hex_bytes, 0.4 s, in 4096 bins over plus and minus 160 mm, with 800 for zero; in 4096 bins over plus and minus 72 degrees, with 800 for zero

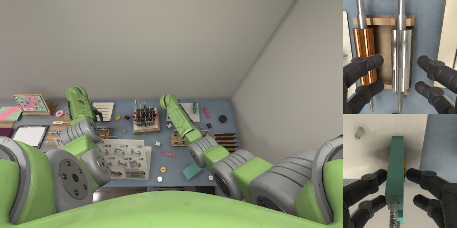R -2 828 512, 4 87 48, -100 3 2, 21, tips 18 -21 148, 18 15 148, -18 25 146, -18 -25 146. L -468 820 360, -1 98 -20, 1 20 98, 40, tips 18 28 147, 18 -28 147, -18 -28 147, -18 28 147. Base. Head 0 62. Camera 893, 0 88 47, 100 0 0

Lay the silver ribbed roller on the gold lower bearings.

6B27DD59C7F78057E1BAA8007D77F28008707F28008058018007FB8017EF80481D8147F7803AE0800800800800800800800800800800800800800800800800800
